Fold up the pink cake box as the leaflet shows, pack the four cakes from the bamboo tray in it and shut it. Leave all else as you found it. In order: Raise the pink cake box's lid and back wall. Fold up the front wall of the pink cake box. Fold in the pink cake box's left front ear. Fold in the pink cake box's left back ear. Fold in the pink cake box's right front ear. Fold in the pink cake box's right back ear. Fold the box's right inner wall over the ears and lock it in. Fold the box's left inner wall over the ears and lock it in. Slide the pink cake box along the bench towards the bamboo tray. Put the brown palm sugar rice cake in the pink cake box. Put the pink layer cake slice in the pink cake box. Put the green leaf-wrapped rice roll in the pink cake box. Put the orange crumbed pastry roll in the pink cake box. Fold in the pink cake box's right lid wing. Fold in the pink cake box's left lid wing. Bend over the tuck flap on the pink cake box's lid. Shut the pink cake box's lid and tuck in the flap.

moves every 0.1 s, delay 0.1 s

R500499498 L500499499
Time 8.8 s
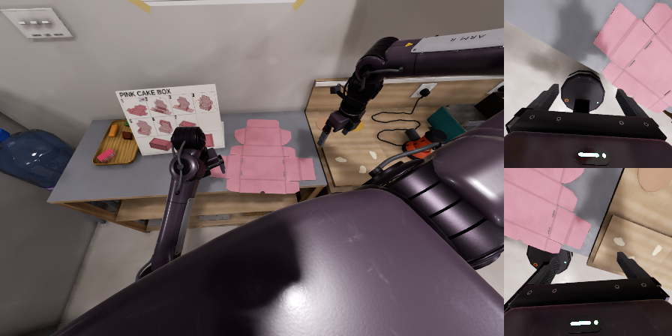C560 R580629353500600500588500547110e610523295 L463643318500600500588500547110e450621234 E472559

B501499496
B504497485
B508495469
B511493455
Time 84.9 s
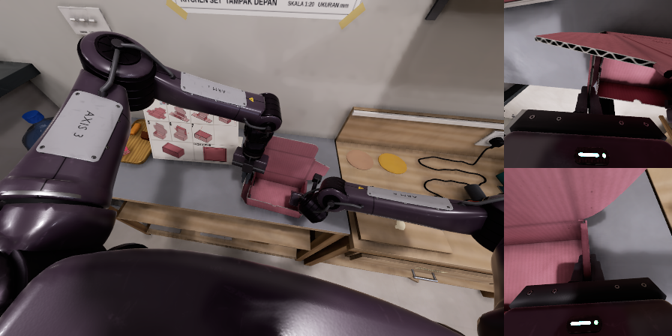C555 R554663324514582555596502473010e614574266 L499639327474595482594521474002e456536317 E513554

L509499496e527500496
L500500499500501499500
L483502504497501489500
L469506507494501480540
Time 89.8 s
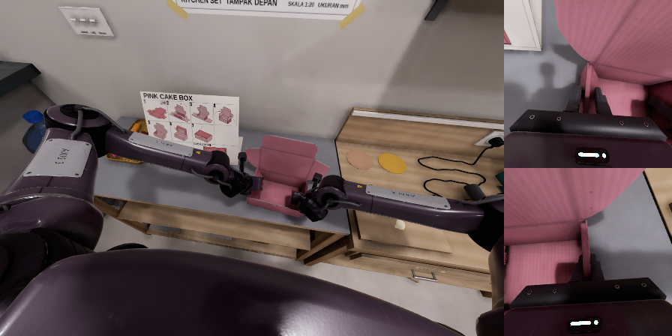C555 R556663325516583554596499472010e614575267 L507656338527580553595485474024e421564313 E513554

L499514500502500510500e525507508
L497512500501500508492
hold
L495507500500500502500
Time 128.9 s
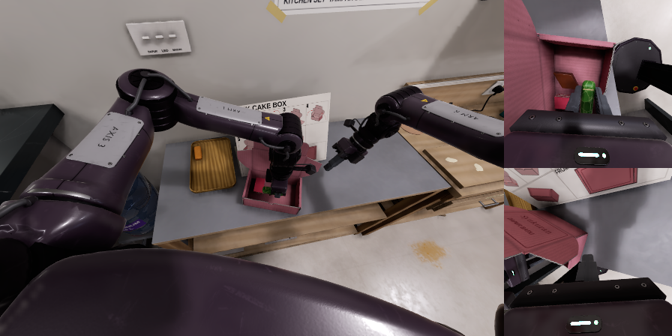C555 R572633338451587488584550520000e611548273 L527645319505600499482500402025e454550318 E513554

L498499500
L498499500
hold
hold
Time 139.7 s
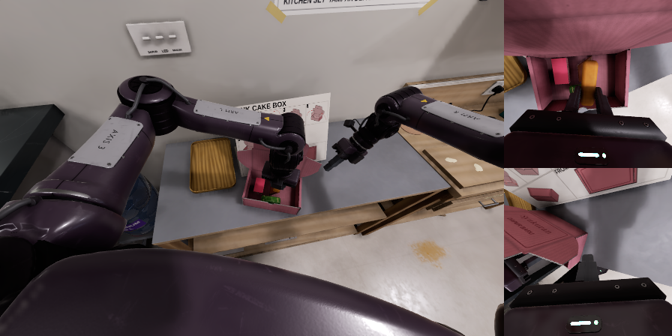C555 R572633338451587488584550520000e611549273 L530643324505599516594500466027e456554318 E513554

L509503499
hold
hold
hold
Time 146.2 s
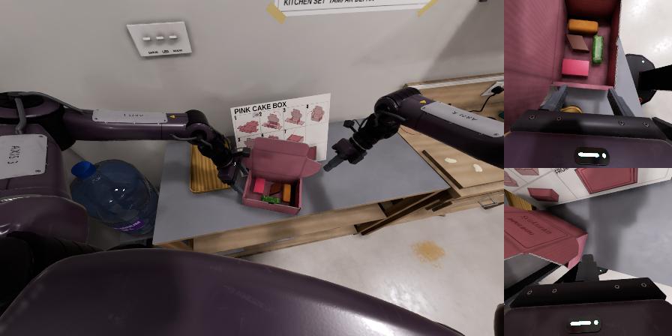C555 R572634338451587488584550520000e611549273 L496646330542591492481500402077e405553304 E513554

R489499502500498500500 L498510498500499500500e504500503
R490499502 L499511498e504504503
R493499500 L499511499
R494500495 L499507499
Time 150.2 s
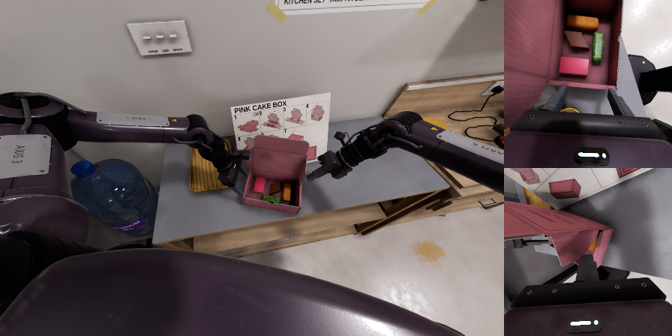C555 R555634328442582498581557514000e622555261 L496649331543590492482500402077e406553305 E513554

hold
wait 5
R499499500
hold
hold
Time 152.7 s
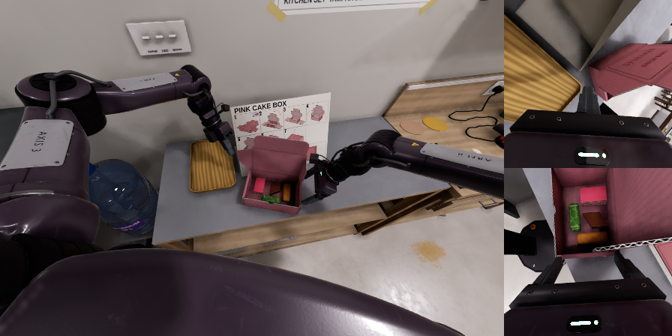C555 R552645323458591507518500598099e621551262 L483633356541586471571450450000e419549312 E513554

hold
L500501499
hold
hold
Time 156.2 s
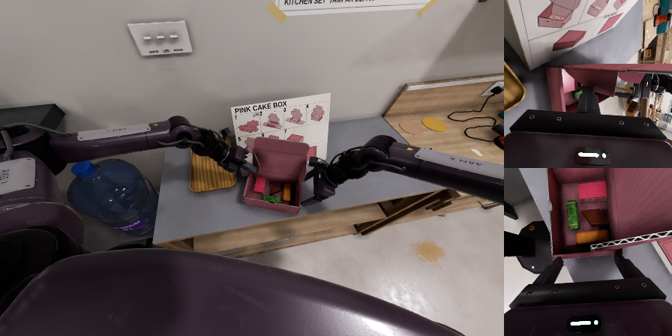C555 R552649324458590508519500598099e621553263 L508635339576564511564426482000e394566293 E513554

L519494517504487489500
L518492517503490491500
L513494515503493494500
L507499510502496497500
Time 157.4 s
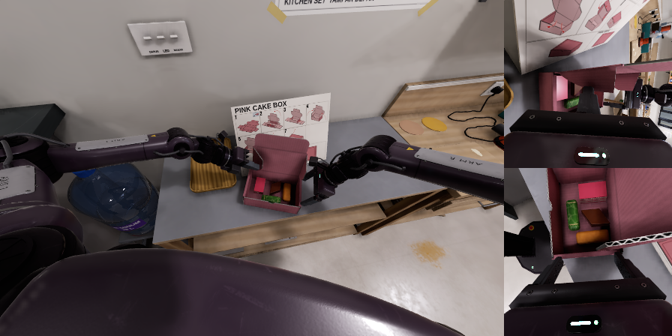C555 R552649324458590508519500598099e621553263 L508634340577563511563425481000e394566294 E513554

L484500496496518513500
L482500499497518513500
L480499501497518513500
L481498501497517513500
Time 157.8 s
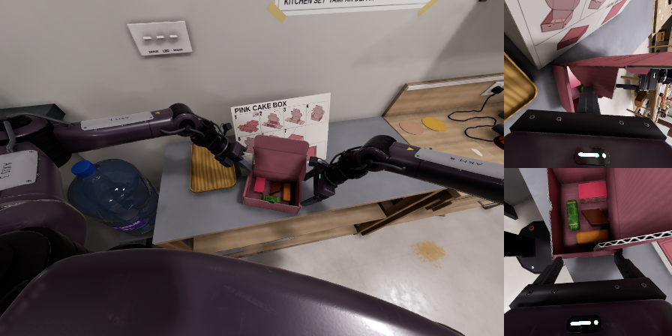C555 R552649323458590508519500598099e621553263 L501634339564576488569436466000e400560300 E513554

L489498501498511508500
L496499500
hold
L499500499500500501500
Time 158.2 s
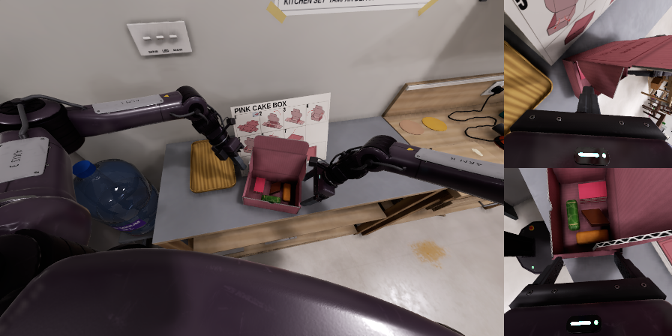C555 R552649323457590508519500598099e621553263 L496634339552582476570443457000e406556305 E513554

hold
hold
hold
hold
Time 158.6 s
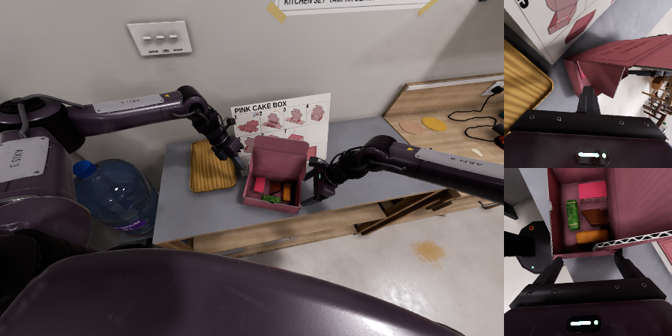C555 R552649323458590508519500598099e621553263 L496634339552582476570443457000e406556306 E513554

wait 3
L501500500
hold
hold
L500499500
hold
L499496500501502499540
L495477502508511498540
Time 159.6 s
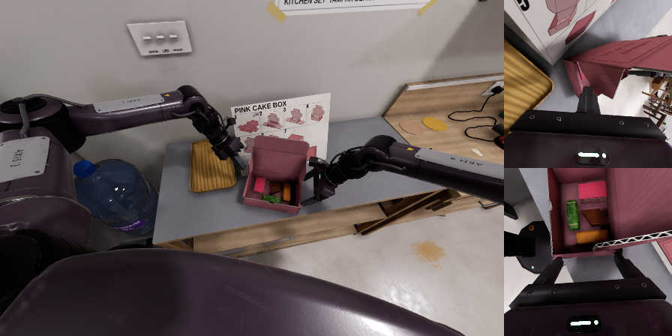C555 R552649323458590508519500598099e621553263 L496634340552582476570443457000e407556306 E513554

L490456506516521496540
L492447508519526496540e497470497
L498447509519527496540
L509449511519527496531
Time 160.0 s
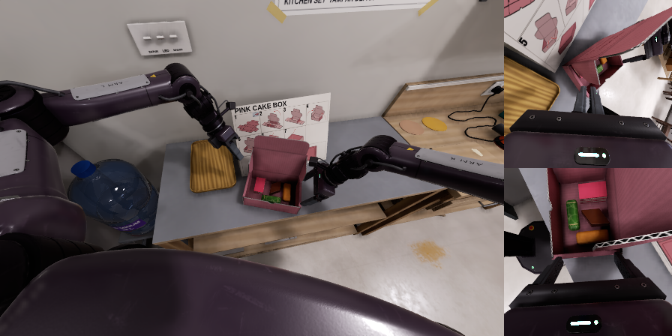C555 R552649323458590508519500598099e621553263 L493618342550584479552452429014e404547304 E513554

L519454511518526496500
L529467509518526496500
L539480507519527495500
L548494503519526495500e531488514
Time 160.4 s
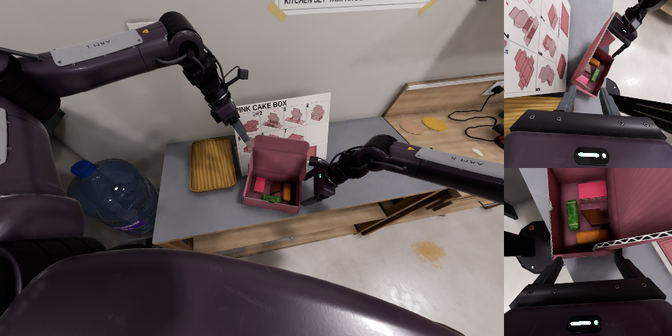C555 R552649323458590508519500598099e621553263 L500598347548586484515474405045e411537307 E513554

L549503500518524496500
L531504499511514497500
L510501500
L500500500501500499500
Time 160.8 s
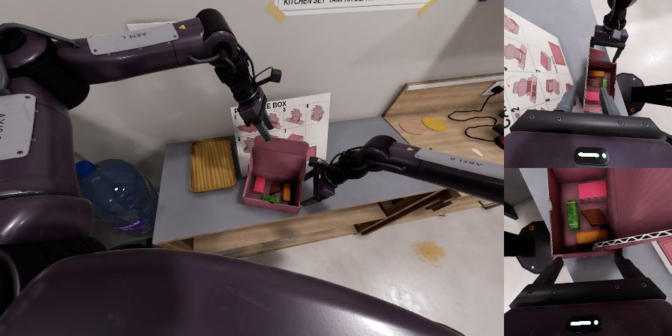C555 R552649323457590508519500598099e620553263 L518598347549587489481498402045e422534312 E513554

hold
hold
hold
hold
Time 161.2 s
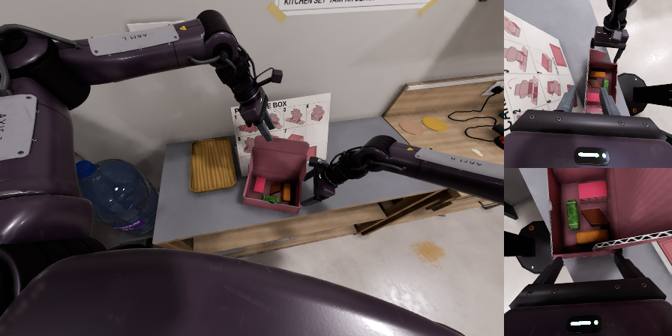C555 R552649323458590508519500598099e621553263 L519598348549586489481499402045e422534311 E513554

hold
hold
L504516500498500501486
L509531500497500501460
L510531499498500501460
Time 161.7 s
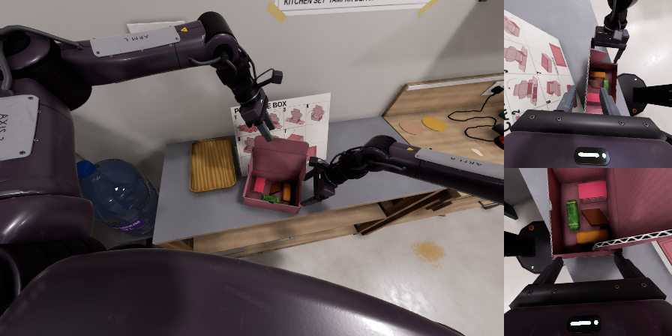C555 R552649324458590508519500598099e621553263 L520603348548587487481497402045e425537314 E513554

L508522498500500500460
L504511498501500500465
L500504499
hold
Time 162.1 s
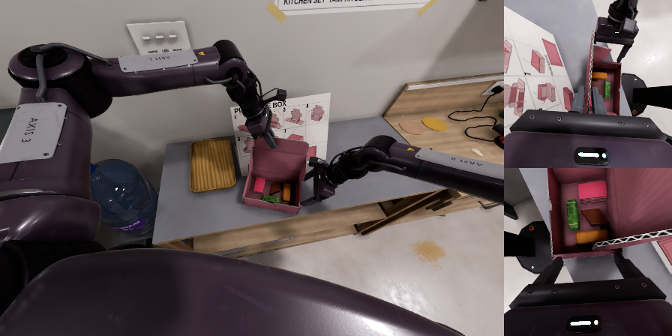C555 R552649323457590508519500598099e621553262 L523611347548587487481496402006e427540314 E513554

hold
hold
hold
L499501498516500497500
L499502497533500493500e463503486
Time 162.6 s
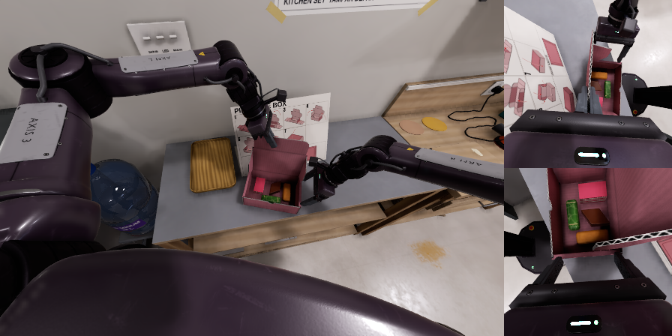C555 R552649323457590508519500598099e621553262 L523611347548587490481500402002e423540313 E513554

L498503495539500492500
L499504496539500492500
L500506498538500492500
L501506499536501492500e480526490
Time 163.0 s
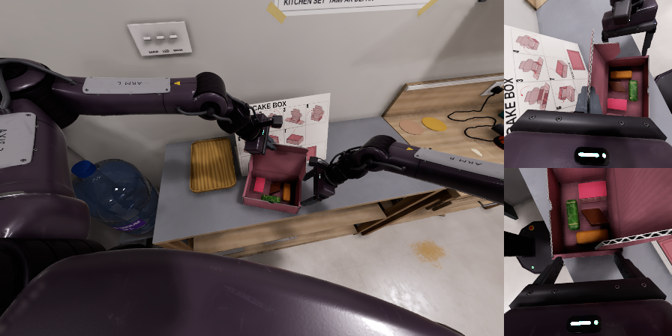C555 R552650324458590508519500598099e621553263 L523612346558572538484555418002e409546307 E513554

L501506499531500493500e484531492
Re498503503 L502505500524500495500e490535493
L502505500521500495500e497538495
L502505500521499495500e502541496
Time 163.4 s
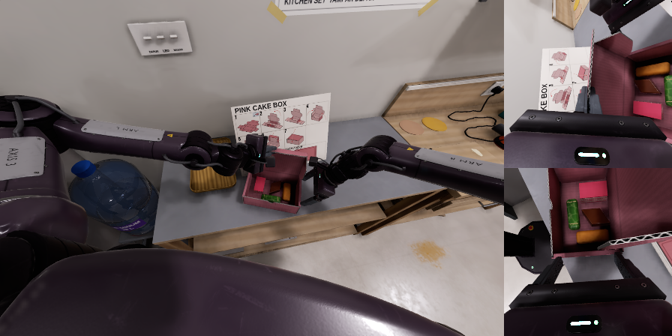C555 R552649324458590509519500598099e621553263 L523613345564547561489584447002e404556304 E513554

L501506501522499495500e509543498
L502506502523499495500e514546497
L502507503524498495500e518548495
L502508504529498494500
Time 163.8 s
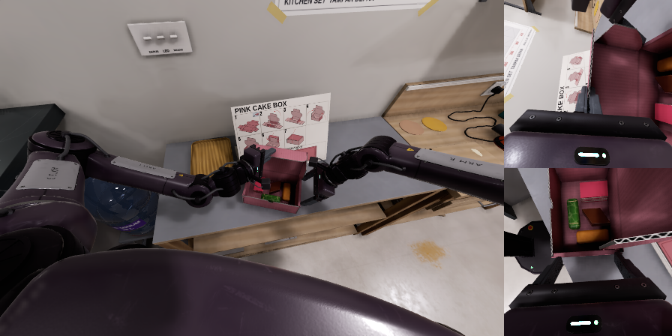C555 R552650324458590509519499598099e621553263 L523616345567518572496598479002e406574301 E513554

L501508504529498494538
L501502500505498499500
L501495496477498505500
L499493493468499506500
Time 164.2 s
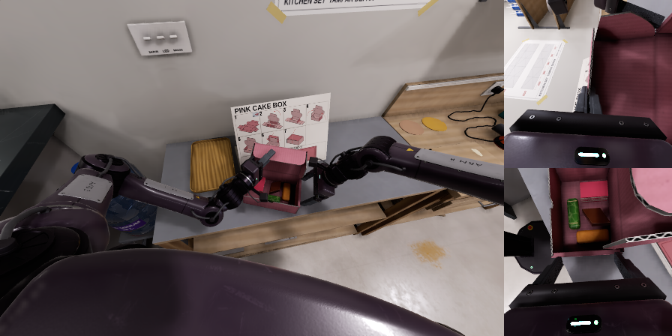C555 R552650324458590509519499598099e621553262 L523618346567492574502600509002e412587300 E513554

L498492491472499505500e478462501
L498492491475499505500e482461501
L497490491478500505500
L495490490479500504500
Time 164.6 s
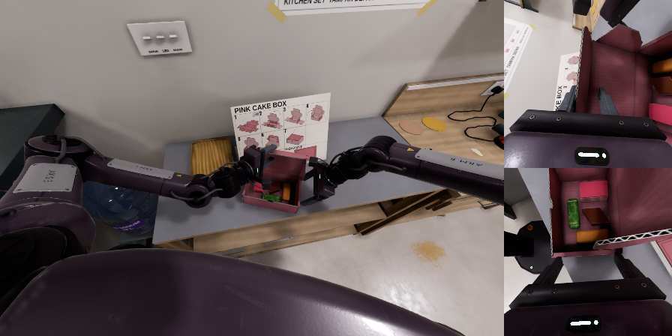C555 R552650324458590509519499598099e621553263 L522615343565529570494594466040e402571300 E513554

L495491489480499505500e500470504
L496491490483496508500e513466517
L498489491485494510500e526465525
L498489490485493510500e533467524
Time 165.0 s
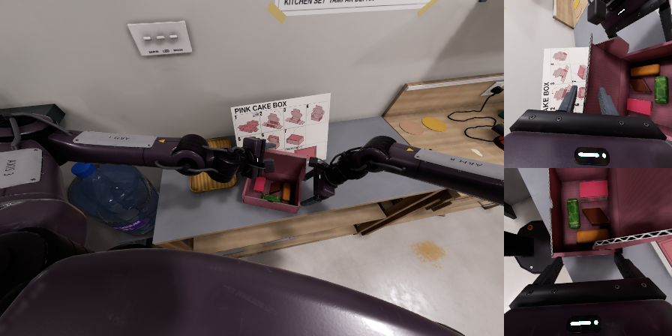C555 R552650324458590509519499598099e621553263 L520610338558556559488578439040e404554304 E513554

L499487492484492511506
L503480498479491516500
L507473503475490520530e563453520
L512482511477491520500e564452511
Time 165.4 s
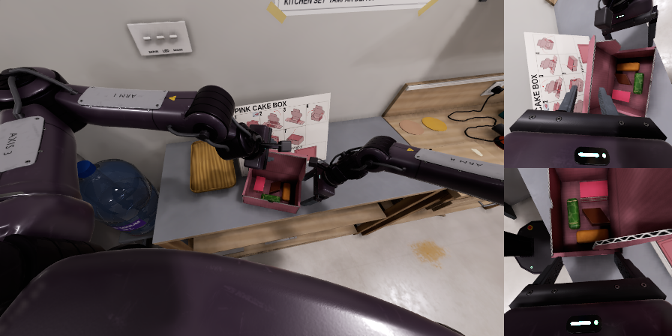C555 R552650324458590509519499598099e621553263 L520603337542576550484560422040e418544312 E513554

L515496520482493518500e562461504
L515503526484495517500e564470499
L514504527485496516500e568477494
L509512518481498512500e561489492
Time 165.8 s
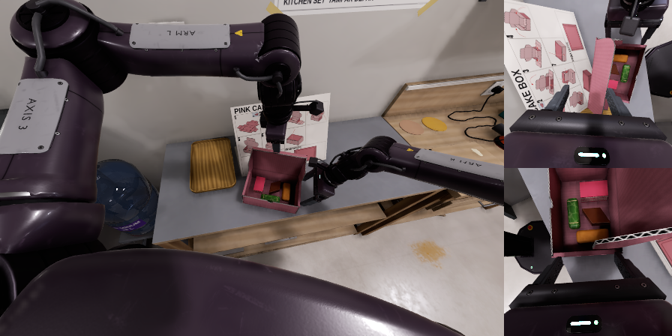C555 R552650324458590509519499598099e621553262 L525600345512596527481529406070e445526314 E513554

L503520509478499507500e551502494
L500514504485500503500e531506496
L499504501495500500500
hold
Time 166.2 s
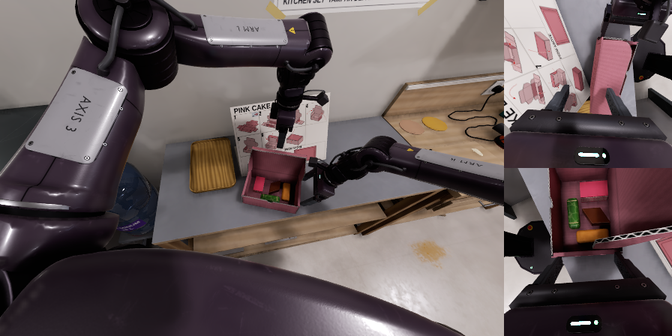C555 R552650323458590509519499598099e621553262 L528606350499600500481500402070e465524311 E513554

L498500499
hold
hold
hold
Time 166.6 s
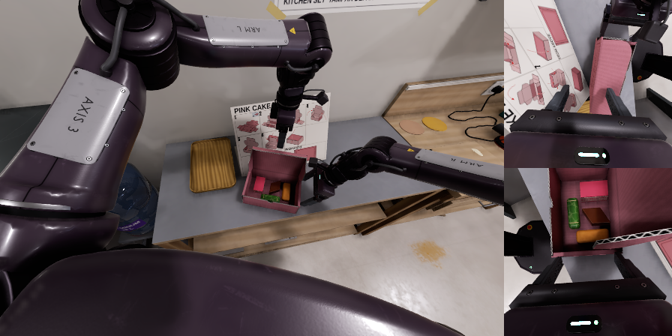C555 R552650323458590510519498598100e621553262 L528606350500600500481500402070e466524311 E513554

L498500499
hold
L498500500
hold
hold
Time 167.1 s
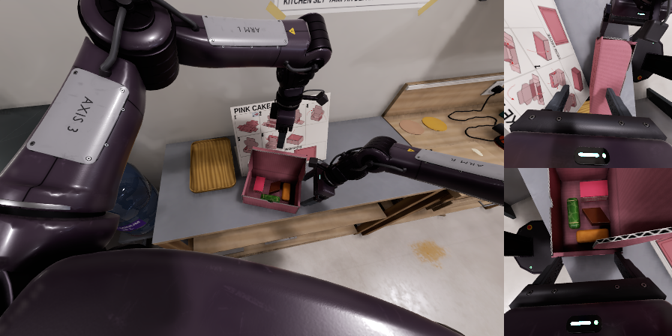C555 R552650323458590510519498598100e621553262 L528606351500600500481500402070e465524311 E513554

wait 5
L498499499
hold
hold
hold
R500499497
R500494497
R497493500499502499500
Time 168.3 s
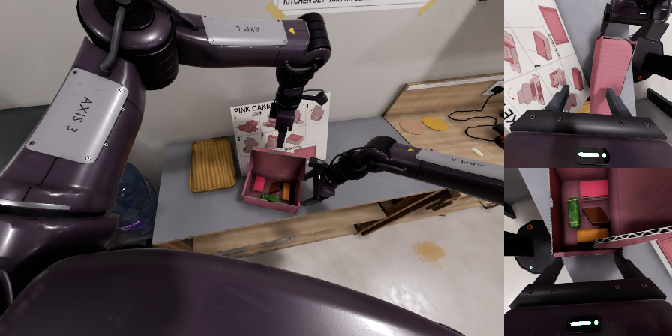C555 R552650323458590509519499598099e621553262 L528606350500600500481500402070e465524311 E513554

R496497500
R496504499500502500500
R498509499
R499507500500500500500
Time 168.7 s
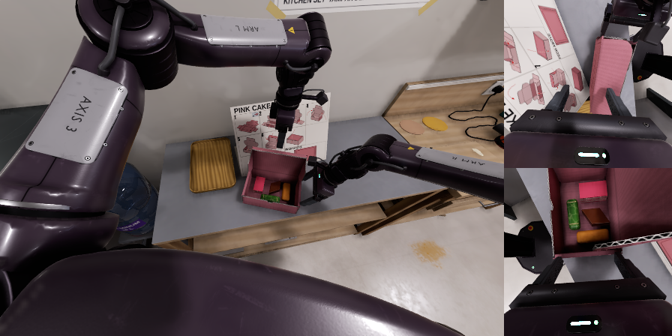C555 R551649323459591509522500598099e621553262 L528606350500600500481500402070e465524311 E513554

R500507499 L499501499
hold
hold
L498504495500502500500e500498499
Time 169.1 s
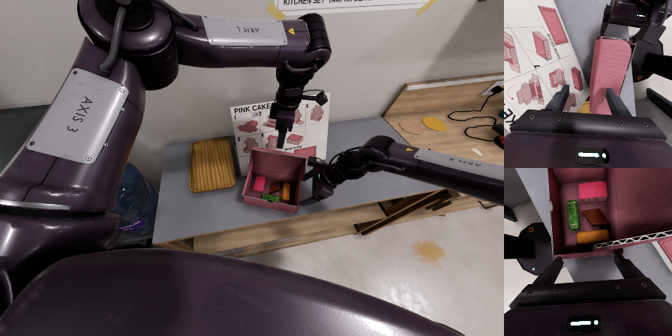C555 R551649323458590509522500598100e621554263 L528606351500600500481500402070e465524312 E513554

L497509490500503500500e496496499
L496513487500502499500e493500502
L495517485500501499494
L495522484
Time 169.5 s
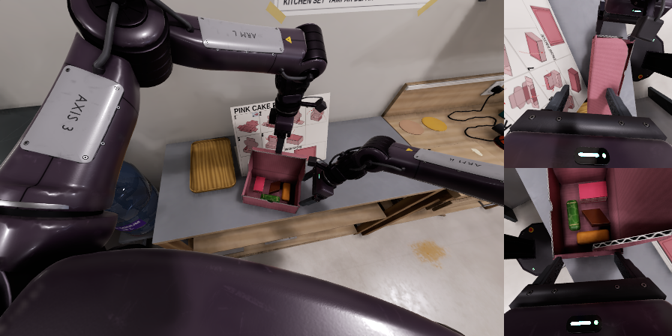C555 R551650324458590509522500598100e621554263 L527610347500600500478500402070e463523312 E513554

L495525484500500500484
L495524482
L494522480500500500480
L494521477
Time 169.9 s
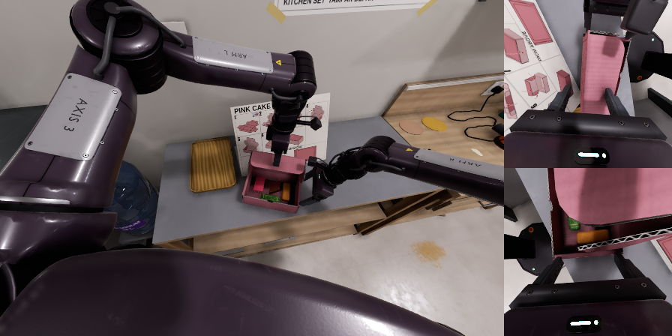C555 R551650324458590509522500598100e621554263 L525621339500600500478500402051e458528315 E513554

L493519476
L494519478
L495519483501500500500e498506502
L496520486504500499500
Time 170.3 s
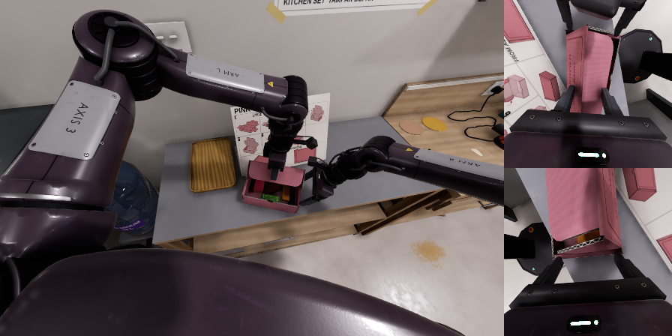C555 R551650324458590509522500598099e621554263 L523628330500600499478500402051e455531316 E513554

L496522488508500499500
L496522490512500498500
L496521492515501497503
L497519495516500496500
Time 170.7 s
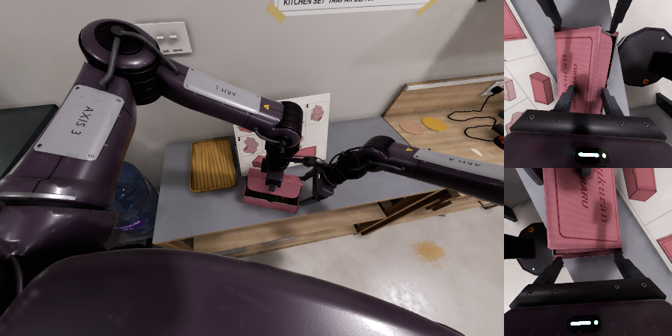C555 R551650324458590509522500598099e621554263 L522637324503599515478515404052e455534317 E513554

L497518495516500496507
L497516493514500497500
L497513490511500498507
L496513488506501499500
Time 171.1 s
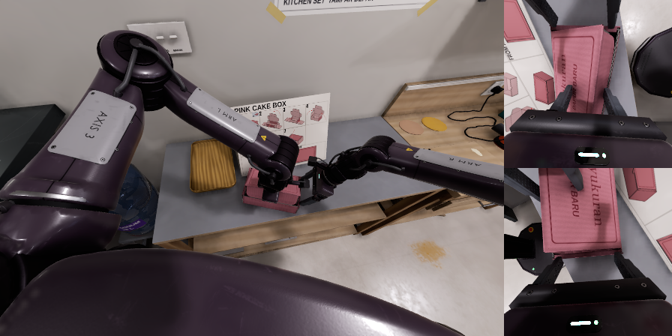C555 R551650324458590509522500598099e621554263 L521644321508594535480535409060e458537317 E513554

L496514489e508507500
L497513493499500500500e506506500
L498511496
L499509498
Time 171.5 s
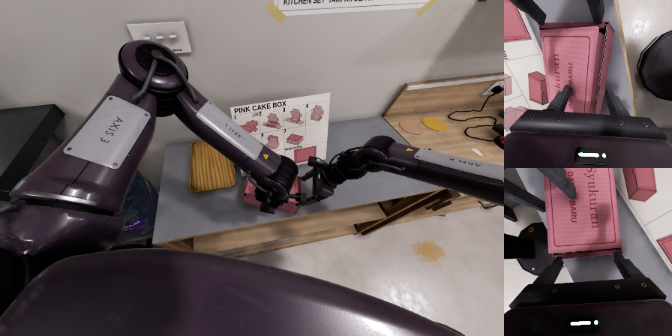C555 R551650324458590509522500598099e621554263 L520649318509591540480541411066e462540317 E513554

L499508499
L499506499
L499504499
hold
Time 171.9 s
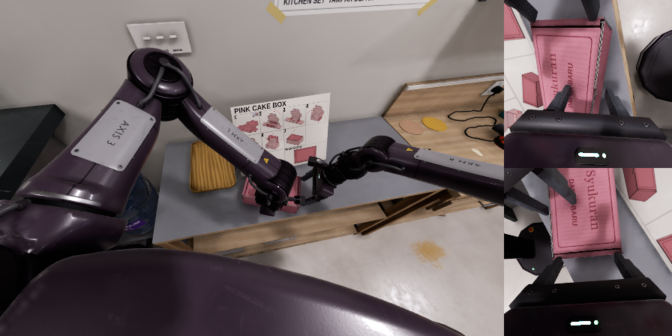C555 R551650324458590509522500598099e621554263 L520653317509591539480540411066e463543318 E513554

L499501500
hold
hold
R505495498500500498511 L491477497498500499540
R511483496 L480457496495500499540
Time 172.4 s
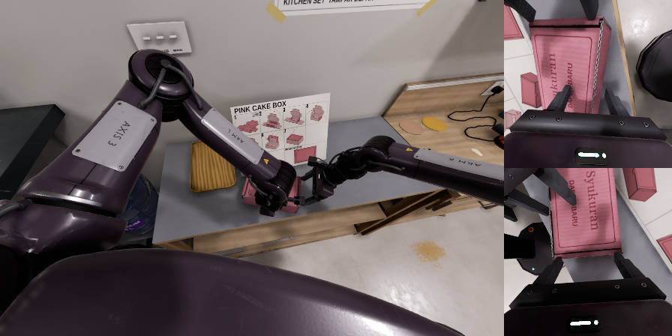C555 R552649323458590509522500598099e621554263 L520652317509592539480540411066e463543317 E513554

R513474494500500496500e505483491 L466459506490501499540e437469496
R515474490499500493500 L455472516484501498540e418479490
R516475491499500492500 L449479521482501496540
R517476492498500492500 L449480524482502496532
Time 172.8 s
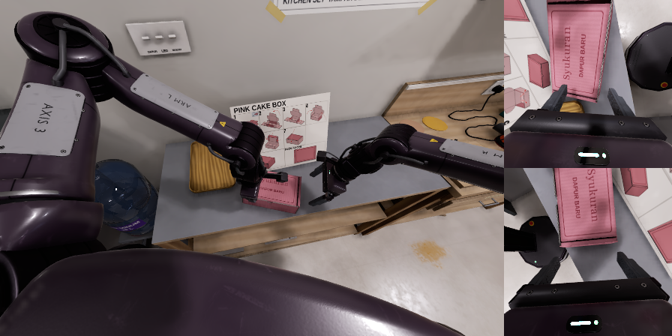C555 R559638320466594508522499598110e624546257 L501635322513597518480521404093e427531312 E513554

R519477492498500493500 L450481524483502497500
R519479491498500493500 L454482522484501498500e461499479
R511487494 L473489512490501499500e482497489
L492496503
